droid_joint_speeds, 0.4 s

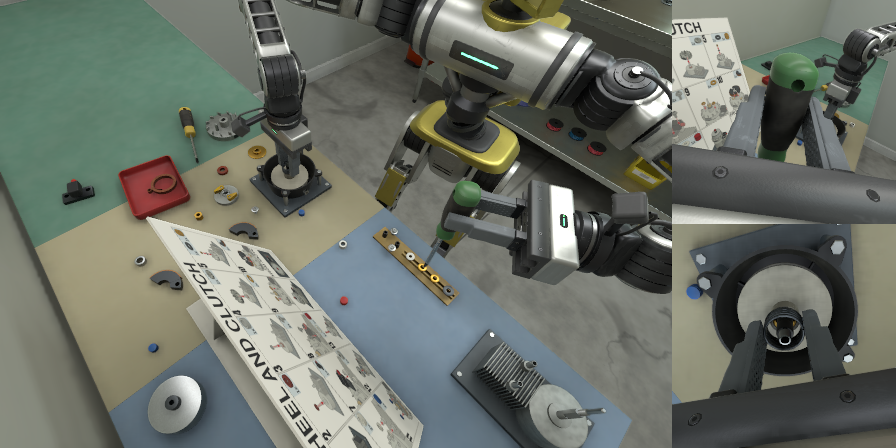R joints 110 55 -114 115 -83 78 67, 400 -229 67, 0 0 -100, -18 -98 0, 31. L joints 70 72 -63 115 -25 31 -66, 455 131 281, 34 -94 -6, -94 -34 0, 31. Torso joints 384. Base. Camera 742 151 594, -46 -32 -83, -63 77 5

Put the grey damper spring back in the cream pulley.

[-0.04, 0.00, -0.02, 0.01, -0.04, -0.04, 0.01, 0.75, 0.00, 0.00, 0.00, 0.00, 0.00, 0.00, 0.00, 1.00, 0.000, 0.000, 0.000, 0.000]
